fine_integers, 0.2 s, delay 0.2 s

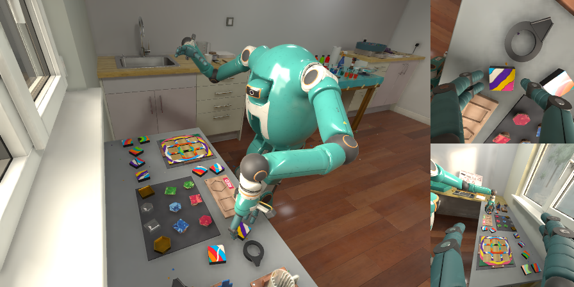R 395 -221 369, 25 96 -13, 92 -19 33, 126, tips 0 -75 146, 12 74 147, -12 74 147. L 483 491 27, 0 -1 -100, 90 43 0, 64, tips 0 41 146, 12 -40 147, -12 -40 147. Base. Camera 766 827 598, -38 -75 -54, -91 42 6
39541,-22086,36940,-13387,-14609,-15391,12610,0,-7489,14558,1152,7365,14673,-1151,7365,14673,48316,49096,2692,16761,26503,-95,6354,0,4078,14567,1152,-3985,14675,-1151,-3985,14675,0,0,0

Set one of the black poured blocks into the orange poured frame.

39540,-22085,36944,-13386,-14608,-15392,12610,0,-7487,14560,1152,7360,14675,-1151,7360,14675,48316,49097,2023,16763,26502,-96,6341,0,4006,14566,1151,-4038,14655,-1152,-4038,14655,0,0,0
